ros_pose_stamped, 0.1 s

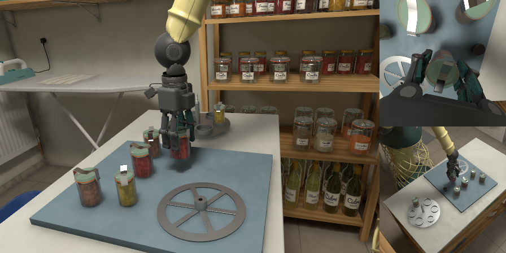R 697 -179 111, 1 0 -100, -52 -85 0, 56. Base. Camera 614 481 410, 7 -93 -37, -100 -6 -6
pose: {position: {x: 0.6972, y: -0.1789, z: 0.1111}, orientation: {x: -0.962, y: 0.272, z: -0.004, w: 0.000}}
gripper: {position: 0.0563}
base: {forward: 0.0000, left: 0.0000, turn_left: 0.000}

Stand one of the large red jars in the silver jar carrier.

pose: {position: {x: 0.6948, y: -0.1910, z: 0.1436}, orientation: {x: -0.954, y: 0.300, z: -0.004, w: 0.000}}
gripper: {position: 0.0470}
